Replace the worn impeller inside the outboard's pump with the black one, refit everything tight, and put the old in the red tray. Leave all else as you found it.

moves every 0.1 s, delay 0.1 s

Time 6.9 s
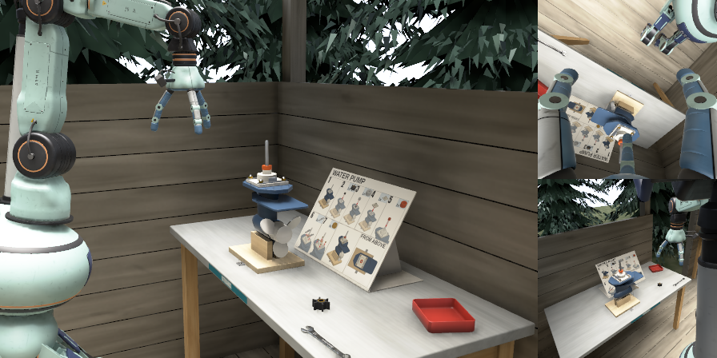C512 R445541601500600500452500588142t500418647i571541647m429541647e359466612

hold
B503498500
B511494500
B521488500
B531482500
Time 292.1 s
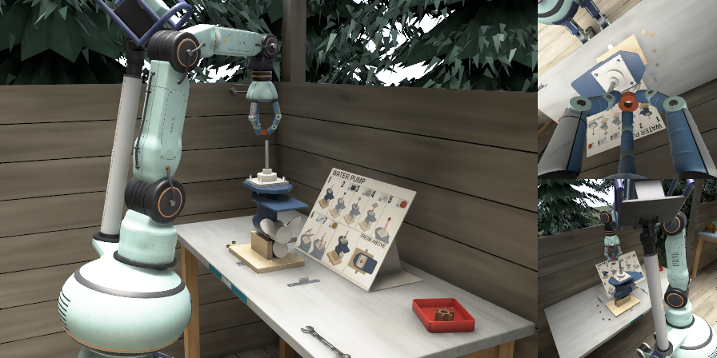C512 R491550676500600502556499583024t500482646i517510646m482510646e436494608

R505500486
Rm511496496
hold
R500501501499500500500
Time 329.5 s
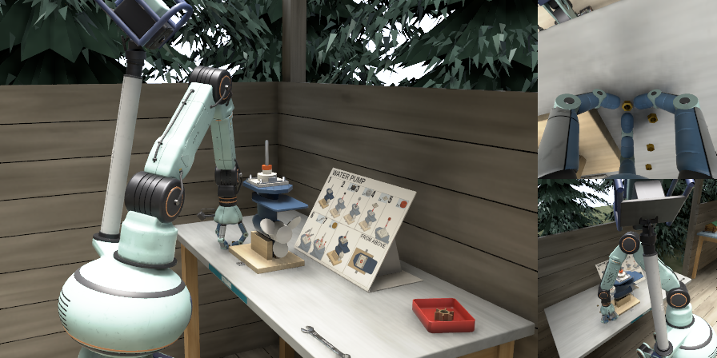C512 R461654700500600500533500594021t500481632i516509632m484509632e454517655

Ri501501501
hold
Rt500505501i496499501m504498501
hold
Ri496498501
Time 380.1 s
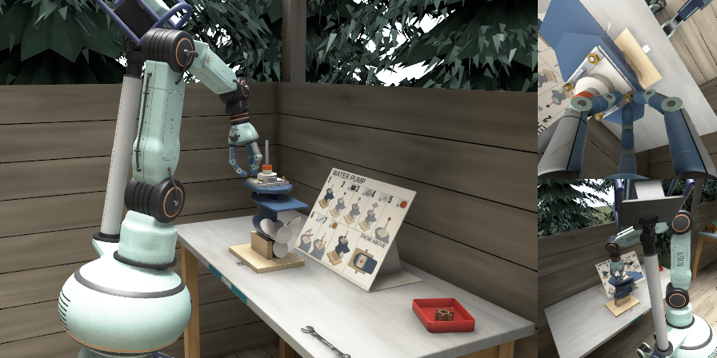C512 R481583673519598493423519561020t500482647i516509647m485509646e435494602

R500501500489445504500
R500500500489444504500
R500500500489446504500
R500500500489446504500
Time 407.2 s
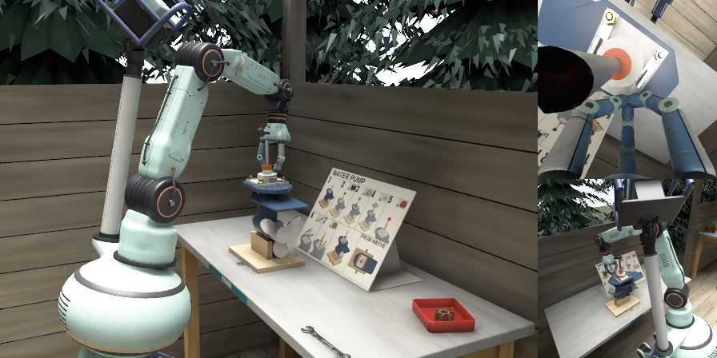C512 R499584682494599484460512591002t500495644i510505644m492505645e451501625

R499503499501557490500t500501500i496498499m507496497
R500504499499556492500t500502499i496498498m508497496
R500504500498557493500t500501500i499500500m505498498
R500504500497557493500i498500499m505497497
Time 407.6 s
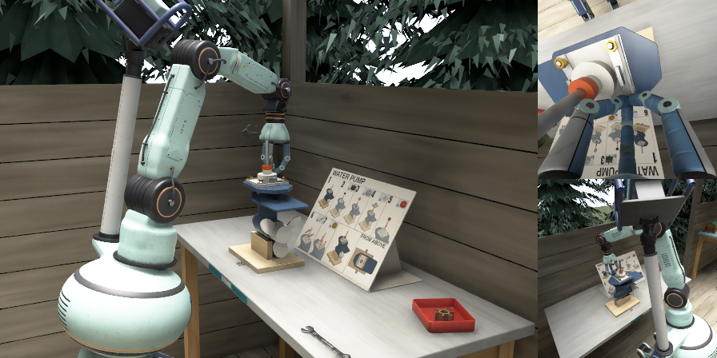C512 R499584681496599489543512589002t500494644i510505644m492504645e449499623

R500504500497558493500t500502499i496499499m506497497
R500504501498558493500t500503498i495499498m507496496
R500504501498558493500t500504498i494498497m508496495
R500504501498558493500t500505498i494498497m509495495
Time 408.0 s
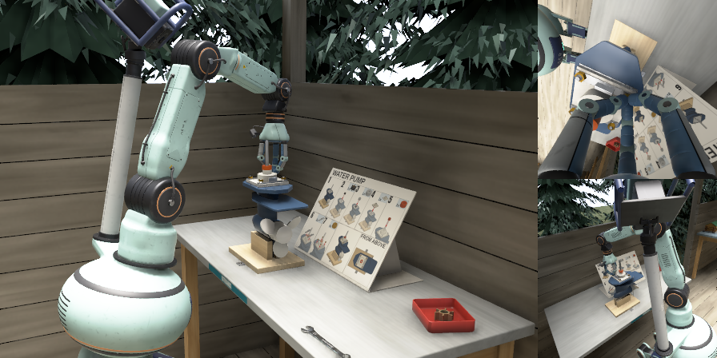C512 R499584681496599488597507525001t500493644i509504643m493504645e449499623

R501504501498557493500t500506497i493497496m509495494
R501504501498557493500
R501504501497558493500i492496496m509495494
R502504501497556493500
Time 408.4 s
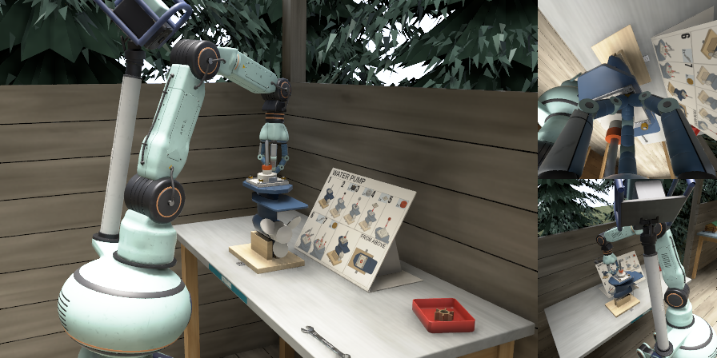C512 R498584681496599489582497443000t500493644i509505643m494504644e449499623

R502504501497557493500
R503504501498557492500m509494494
R503504500497558492500
R503504500497558493500
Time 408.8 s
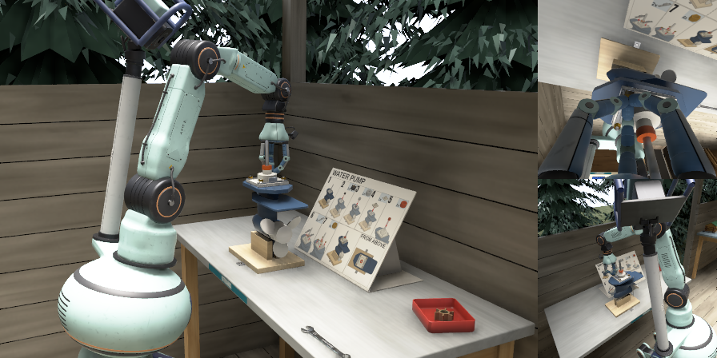C512 R498584681496599489511489401000t500494644i509505644m494504644e449499623

R503504500498545494500
R503504499498522497500
R502504499499507499500
hold
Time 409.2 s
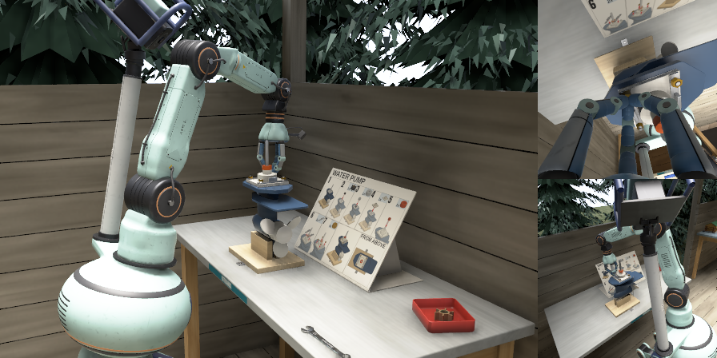C512 R498584682495599489461488409000t500494644i509505644m493505644e449500623

hold
R502503499t500504498i494496496m508494495
R503501499499497500500t500498500i499499499m501498498
R503499500496478504500t500491502i505502502m494503501
R503498502494459509500t500489503i507504503m492504502
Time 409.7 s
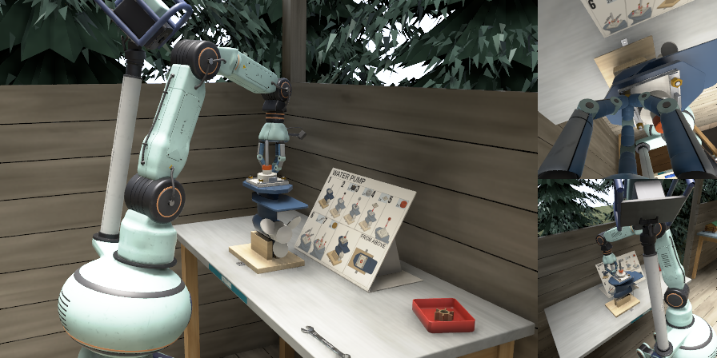C512 R499584681495599488467487407001t500493644i508505643m492504645e450500624

R501498503497450511500m493505502
R500499501501447511500
R500500499503447510500m498501501
R500500500504446511500
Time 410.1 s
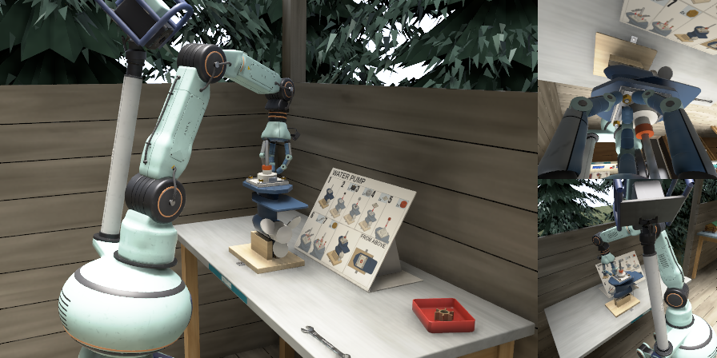C512 R499583682493598480532483407018t500483646i514508646m485509646e452502627

R500500500504446511500
R500500500504445511500
R500500500504445512500
R500500500504446512500
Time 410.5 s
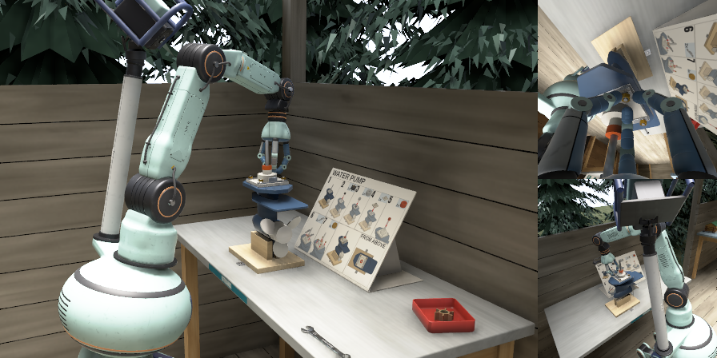C512 R499583682493598480591498460019t500483647i515509646m484509647e451501627

R500500500504447511500
R500500500504446511500
R500500500504446511500
R500500500503447511500
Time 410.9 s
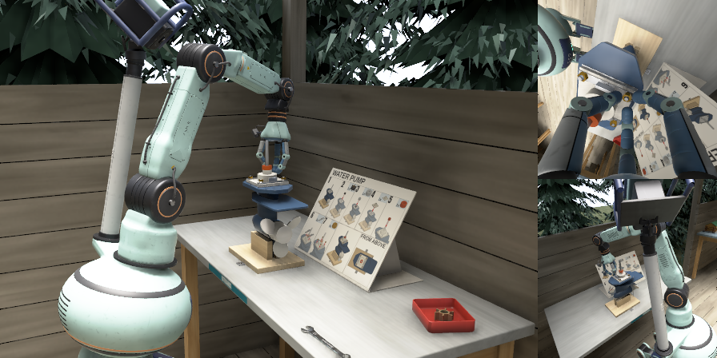C512 R499583682493598480591515540019t500483647i515509646m484509647e452501627

R500500500503447511500
R500500500504446511500
R500500500504446511500
R500500500504447511500
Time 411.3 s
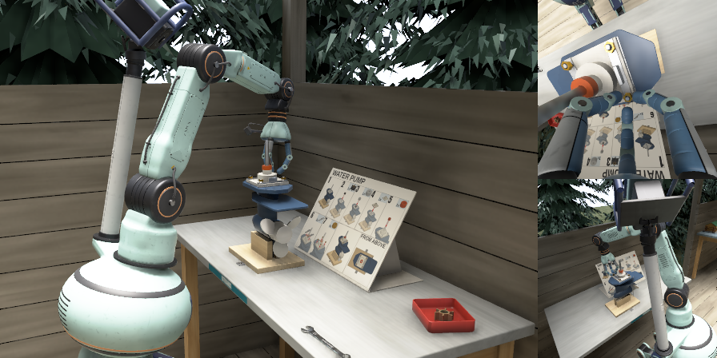C512 R499583682493598480519521596019t500483647i515509646m484509647e452501627

R500500500504447511500
R500500500504446511500
R500500500503447511500
R500500500503447511500
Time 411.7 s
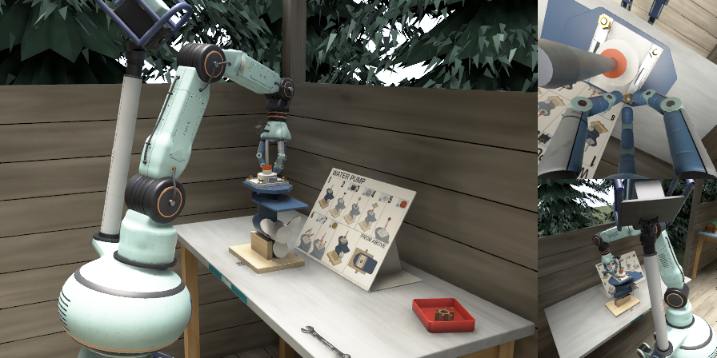C512 R499583682493598481449513585019t500483647i515509646m484509647e451501627

R500501500504446511500
R500500500504447511500
R500500500504447511500
R500501500505446510500
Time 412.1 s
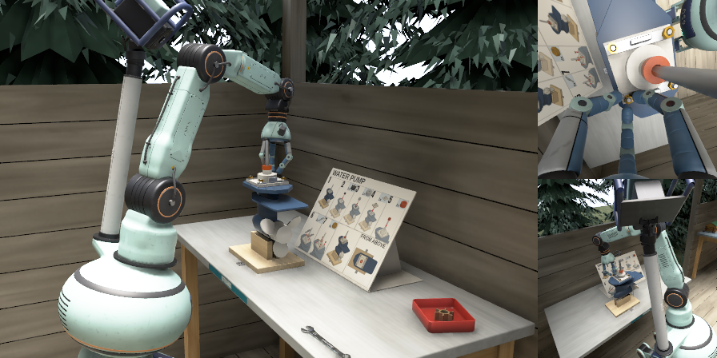C512 R499583682493598480402497522019t500483647i515509646m484509647e452502627

R499504499508447508500
R499506497510453505500
R500504498507471502500
R500501499503490500500
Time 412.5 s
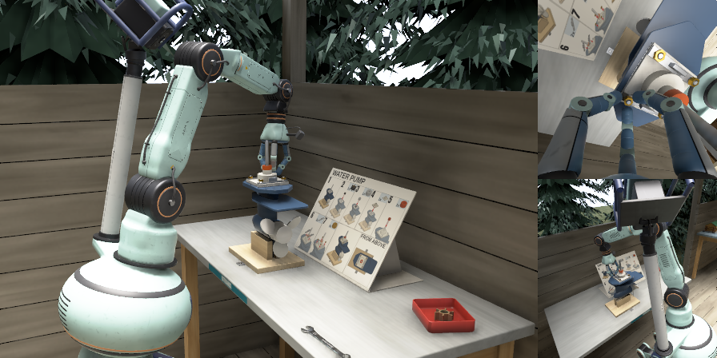C512 R499585681495599486416488446019t500483647i515508646m484509647e450500624

R500501500501498500500
R500500500
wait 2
Rt500505500i496498500m505497499
hold
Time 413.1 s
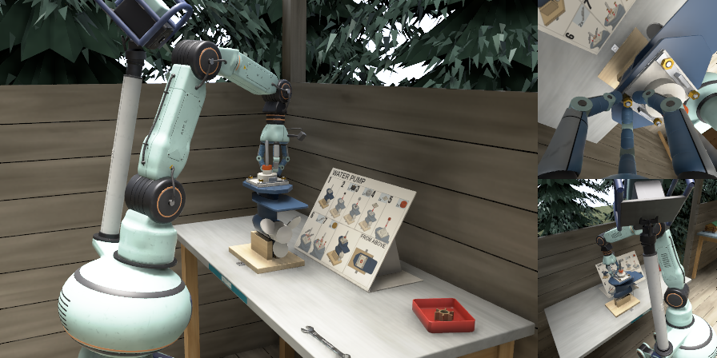C512 R499585681496599488422490439019t500483647i515509646m484509647e449500623

Rt500505500i496498500m505497500
R500500500t500505500i496497500m500500499
Rt500502499i498499499m504498498
Rt500505497i493496496m509495495
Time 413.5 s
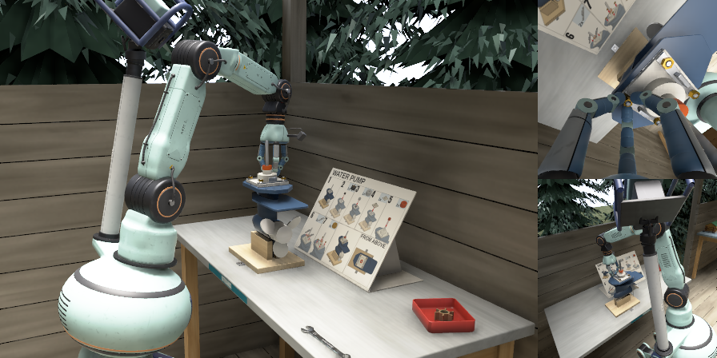C512 R499585681496599488422490439012t500488647i512507647m486508647e449500623

Rt500507496i490495494m513493494
Rm512494494
R500500500500504500500
R500500500499523497500
R500500500498543495500
R500500500498553494500i489496494
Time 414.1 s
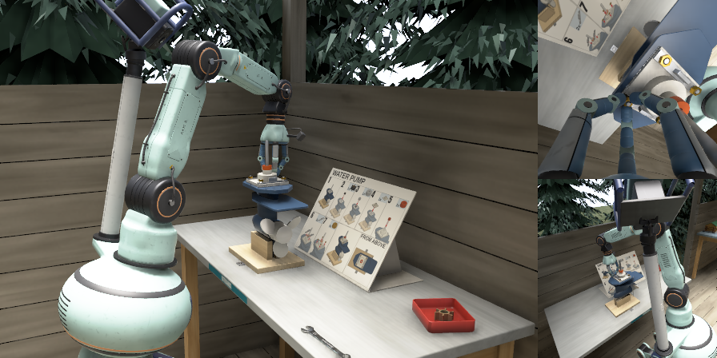C512 R499585681496599488414491451009t500489646i511505646m487506647e449500623

R500500500497554493500t500507496i487499494m512493493
R499501501494554493500t500507496i486502494m512490492
R500501502491554494500t500507496m513489491
R500501502492553493500i486504495m513490492
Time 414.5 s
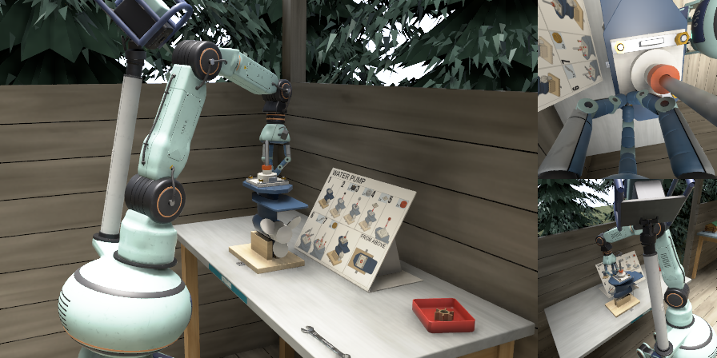C512 R499585681496599486404500529006t500491645i510501644m489507646e450500624

R500502501495553491500i488498494m513491492
R500502500500554490500
R501502499503553490500
R500502499502554490500i486500494m509493494
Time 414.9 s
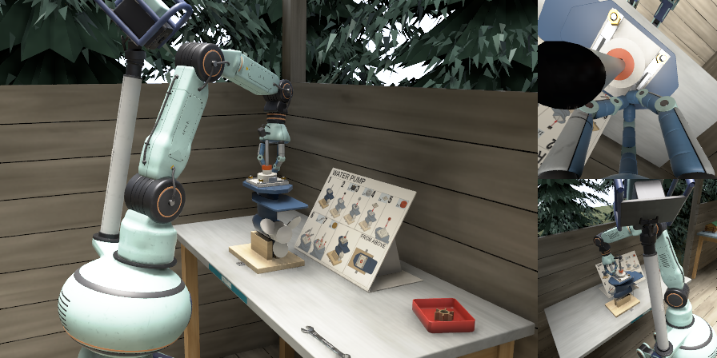C512 R499585681494598483455512588003t500494643i512499644m492507645e450501625

R500503500500555491500i486500494m509494495
R501503500499554493500
R501503500498554494500
R501503500498553494500
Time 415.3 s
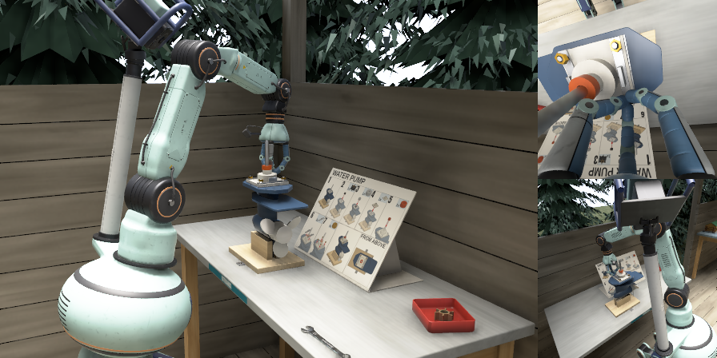C512 R499585681496599488536512592002t500494643i512498644m493505644e449500623

R501503500498554493500
R501503500497554493500
R501503500497555493500m508495495
R502503500498555493500
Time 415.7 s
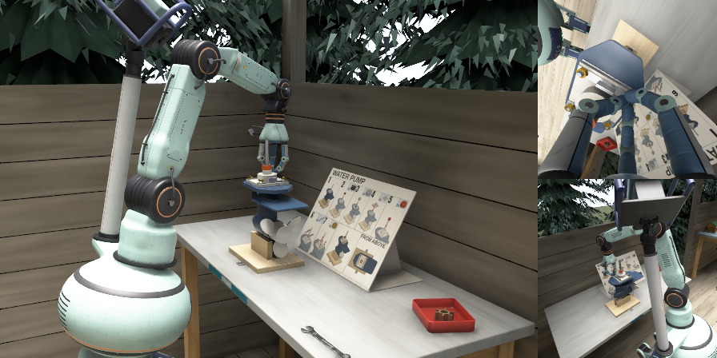C512 R498585681496599488593509536002t500494643i512498644m493505644e449500623

R502503500498554493500
R502503500498554493500
R502503500497554493500
R502503500497554493500
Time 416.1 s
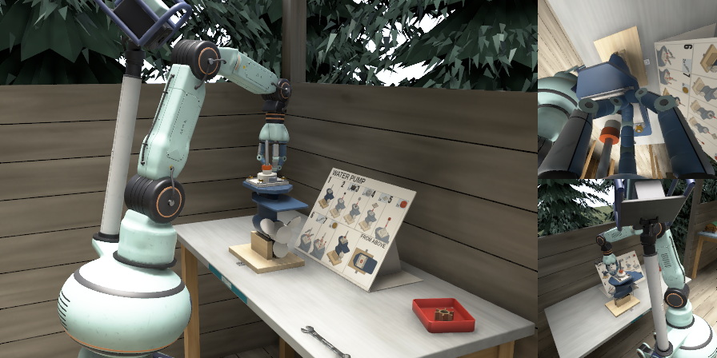C512 R498585681495599489590499456002t500494643i512498644m493504644e449499623

R502503500497555493500
R502503499498554493500
R502503499498554493500
R502503499497553493500
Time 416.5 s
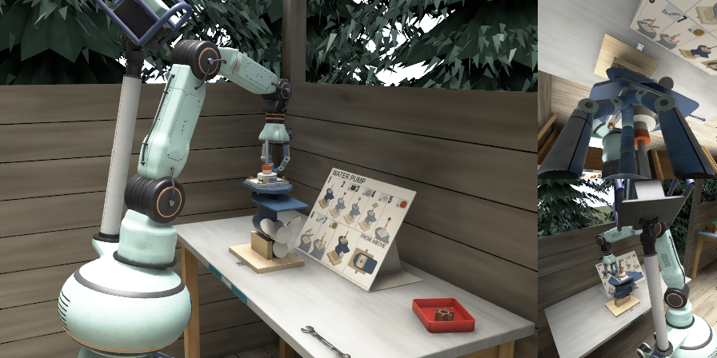C512 R498585682495599489519490402002t500494643i512498644m492505644e449499623

R502503499497551493500
R502503499498532496500
R501503498499511499500
hold
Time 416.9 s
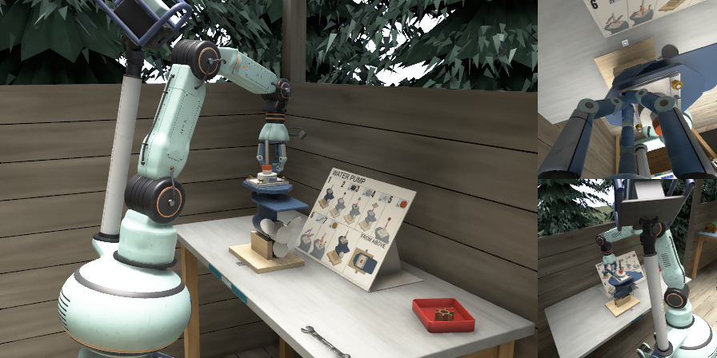C512 R499585682496599489461488409002t500494643i511499644m492505644e449500623

hold
R501502499i488500495
R501501499499496500500t500499500i493500497m505496497
R502498500496477505500t500493502i500504500m498500500
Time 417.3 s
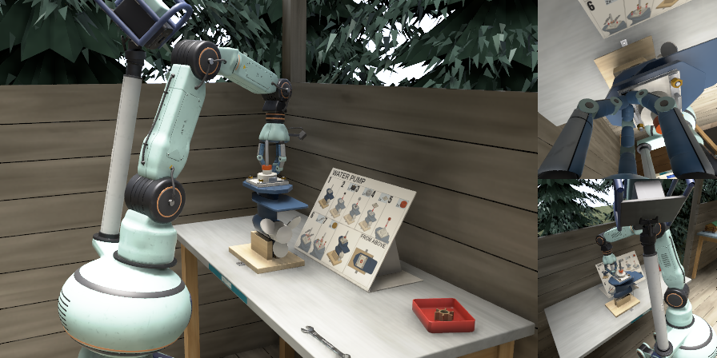C512 R499584682495599488460488409001t500494643i511500644m492505644e449500623

R502496501494458510500t500489503i505507502m494504502
R502498502497449511500t500490503i506507502m493505502
R501500501502445511500i504506502
R500500500504445511500
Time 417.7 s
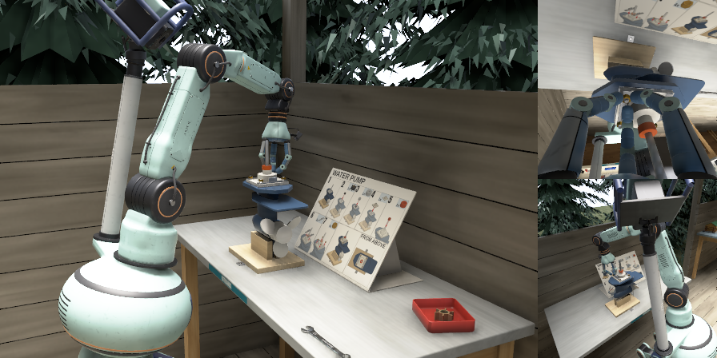C512 R499584682493598480532483407017t500483646i515507646m486508646e452502627

R500499500504446511500
R500500500504447511500
R500500500504447511500
R500500500504447511500
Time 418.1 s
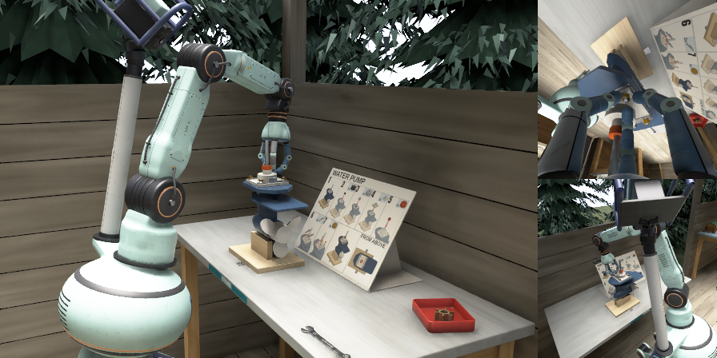C512 R499583682493598480592499461019t500482646i515509646m485509646e452501627

R500500500504447511500
R500500500504446511500
R500500500503445511500
R500500500503445511500
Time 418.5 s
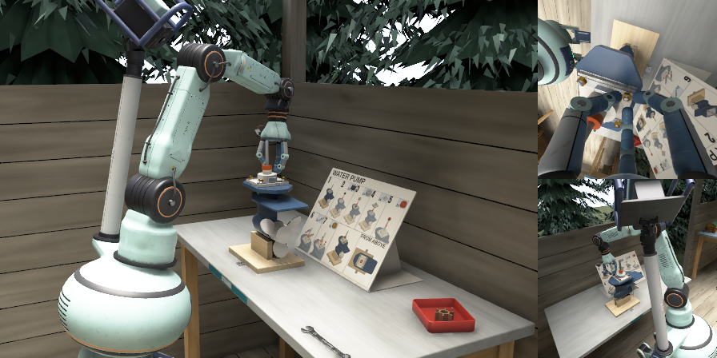C512 R499583682493598480590514540019t500482646i515509646m485509646e452502627

R500500500504447511500
R500500500504447512500
R500500500504446511500
R500500500504447511500
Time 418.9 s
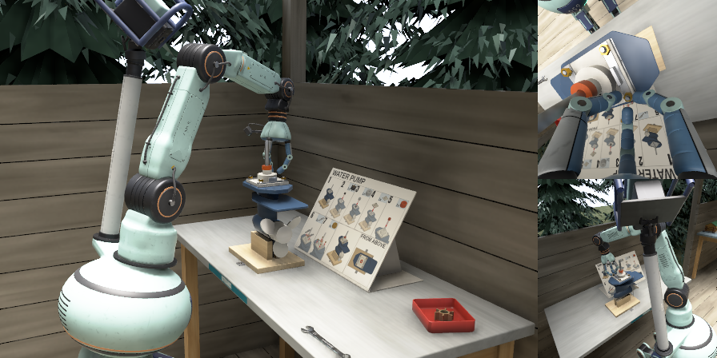C512 R499583682493598480530521593019t500482646i515509646m485509646e452501627

R500500500503447511500
R500501500503447511500
R500500500504446511500
R500500500504446511500
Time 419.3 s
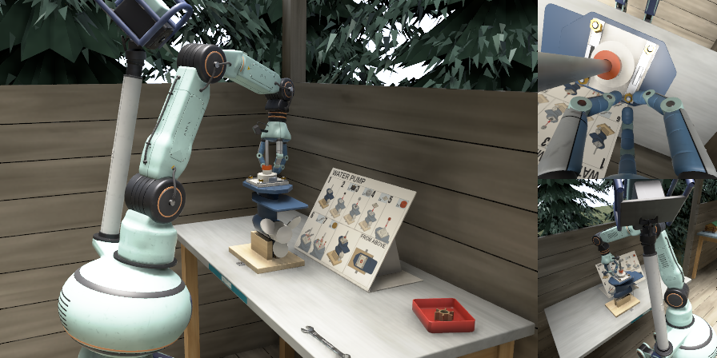C512 R499584682493598480460516590019t500482646i515509646m485509646e452502627

R500500500504445511500
R500500500504445511500
R500500500504446511500
R500500500504446511500
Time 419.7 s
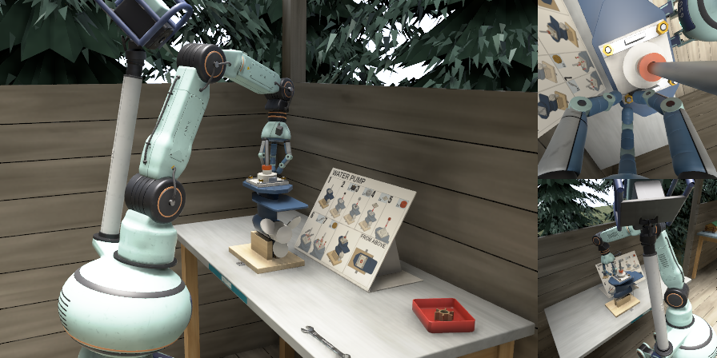C512 R499583682493598480402497521019t500482646i515509646m485509646e452502627

R500501500504447511500
R499504499507448508500
R499507498511452505500
R499504497508470502500
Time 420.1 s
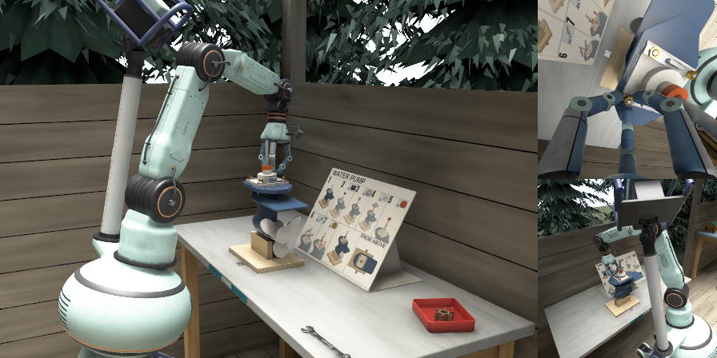C512 R499585682494599484412488454019t500482646i515509646m485509646e451501626

R500501499503490500500
hold
R500500500
Ri501500500
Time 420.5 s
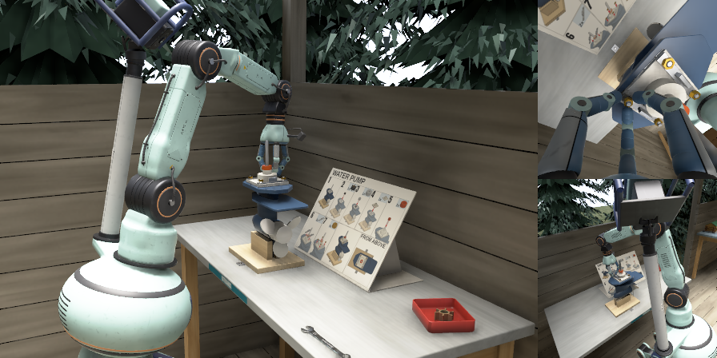C512 R499585682496599488422490439019t500482646i515509646m485509646e449500623

hold
Rt500505500i496498500m504498500
hold
Rt500505500i496498500m504497500
Rt500505500i496497500m499500500
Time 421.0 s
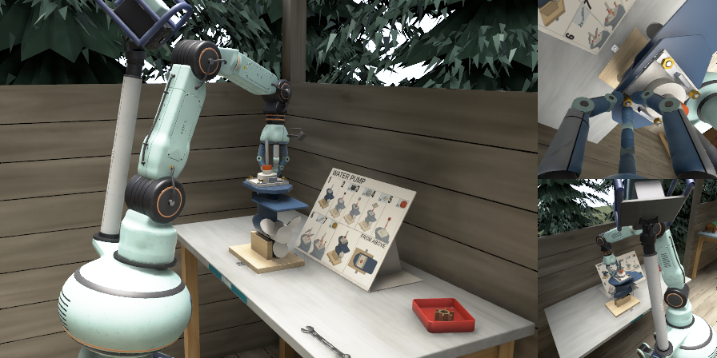C512 R499585681496599488422490439014t500486646i513507647m486508647e449500623

Rt500501500i499500500m502499499
Rt500503498i494497497m507496497
Rt500506496i490495494m512493494
Rt500507496
R500501500499512499500
R500501500498534496500m511495494
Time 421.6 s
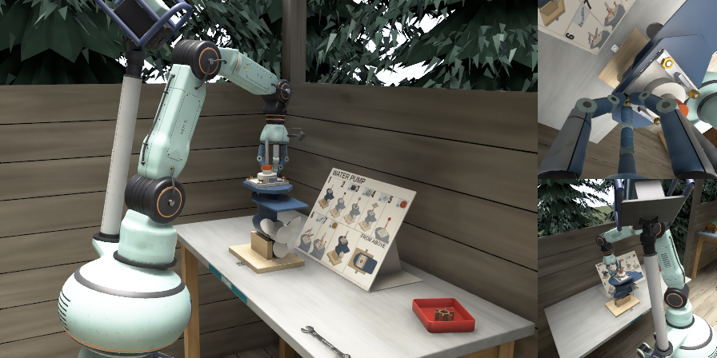C512 R499585681496599488421490439010t500489646i511506646m487507647e449500623

R500500500498549494500i490496495m512495494
R500500500498554493500t500506497i488496494m512494494
R500501500496555493500t500507497i487499494m513492493
R500502501492553494500t500503498i492502497m509493494
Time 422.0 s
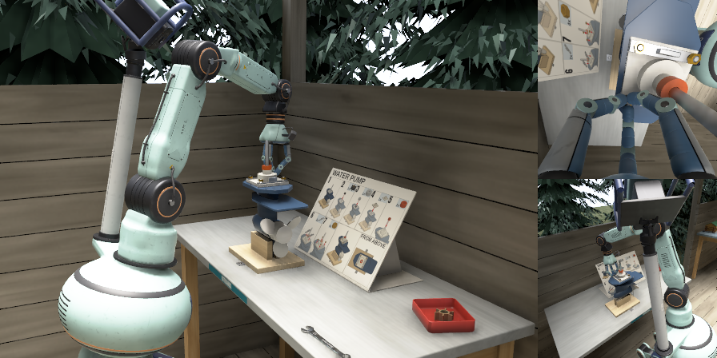C512 R499585681496599488400496499005t500491644i509502644m489508646e449500623

R501503502491553494500t500499501i493503498m507494496
R502503501493554492500t500499501i496499498m504496498
R501503499497554491500t500499501m502498499
R501503498502554489500
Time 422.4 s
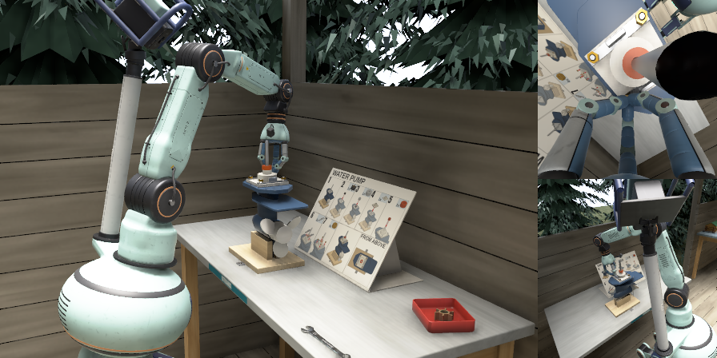C512 R499585682493598481430509571001t500494644i509504645m493505644e451501626

R501503498503553489500t500499500
R501503498501553491500m503498499
R501504499499555493500t500501499i494498497m504497498
R501504499498555493500t500503499i493498497m505497497
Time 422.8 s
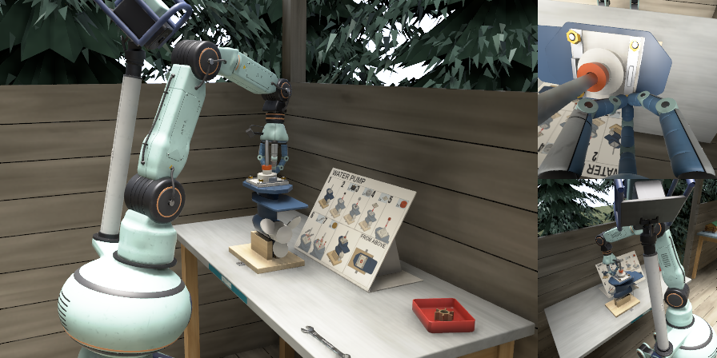C512 R499585681496599488505512599002t500492644i509503644m493505644e449500623

R501504499497554493500t500504498i492497496m506497496
R501504499497554493500t500505498i490497496m507496496
R501504500498555493500t500505497i489496495m508496495
R501504499498554494500t500506497
